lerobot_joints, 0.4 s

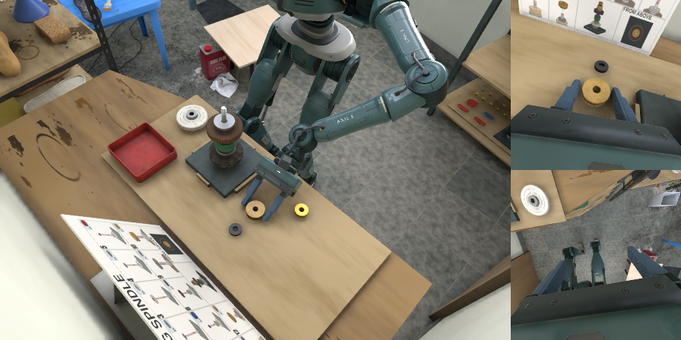R joints 122 51 -95 115 -63 99 -114, 369 -194 260, 0 0 -100, 0 -100 0, 110. L joints 83 57 -112 97 8 -39 -83, 621 321 27, 86 3 -51, 4 -100 0, 57. Torso joints 388. Base. Camera 975 597 857, -44 -35 -83, -66 75 3
{"right_j1.pos": 121.8, "right_j2.pos": 50.6, "right_j3.pos": -95.1, "right_j4.pos": 115.2, "right_j5.pos": -63.4, "right_j6.pos": 98.9, "right_j7.pos": -114.2, "right_grip.pos": 100, "left_j1.pos": 82.8, "left_j2.pos": 57.0, "left_j3.pos": -112.0, "left_j4.pos": 96.8, "left_j5.pos": 7.7, "left_j6.pos": -39.1, "left_j7.pos": -83.5, "left_grip.pos": 52, "t1.pos": 387.8, "forward.pos": 0.0, "left.pos": 0.0, "turn_left.pos": 0.0}

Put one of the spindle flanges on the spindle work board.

{"right_j1.pos": 121.8, "right_j2.pos": 50.6, "right_j3.pos": -95.1, "right_j4.pos": 115.3, "right_j5.pos": -63.4, "right_j6.pos": 98.9, "right_j7.pos": -114.2, "right_grip.pos": 100, "left_j1.pos": 88.5, "left_j2.pos": 60.3, "left_j3.pos": -112.5, "left_j4.pos": 103.1, "left_j5.pos": 14.0, "left_j6.pos": -42.0, "left_j7.pos": -88.8, "left_grip.pos": 65, "t1.pos": 387.9, "forward.pos": 0.2, "left.pos": 0.2, "turn_left.pos": 0.0}
